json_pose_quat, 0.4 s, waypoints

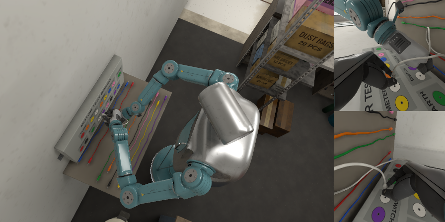R 567 52 82, 79 0 -62, 0 100 -1, 1, tips 15 36 124, 16 59 125, 6 45 64. L 567 55 190, 80 0 -61, 0 100 0, 0, tips 15 -36 124, 16 -59 127, 6 -45 64. Base. Camera 224 421 1346, 3 -42 -91, -92 -37 14
{"right": {"position": [0.567, 0.052, 0.082], "rotation": [0.437, -0.003, 0.899, -0.002], "gripper": 0.001, "thumb": [0.015, 0.036, 0.124], "index": [0.016, 0.059, 0.125], "middle": [0.006, 0.045, 0.064]}, "left": {"position": [0.567, 0.055, 0.190], "rotation": [0.444, 0.002, 0.896, 0.000], "gripper": 0.000, "thumb": [0.015, -0.036, 0.124], "index": [0.016, -0.059, 0.127], "middle": [0.006, -0.045, 0.064]}, "base": [0.000, 0.000, 0.000]}

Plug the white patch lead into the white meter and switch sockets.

{"right": {"position": [0.575, 0.053, 0.081], "rotation": [0.423, -0.010, 0.906, 0.003], "gripper": 0.000, "thumb": [0.016, 0.041, 0.123], "index": [0.016, 0.054, 0.124], "middle": [0.006, 0.045, 0.066]}, "left": {"position": [0.575, 0.055, 0.190], "rotation": [0.439, -0.012, 0.898, 0.002], "thumb": [0.016, -0.043, 0.122], "index": [0.017, -0.051, 0.124], "middle": [0.006, -0.045, 0.065]}}
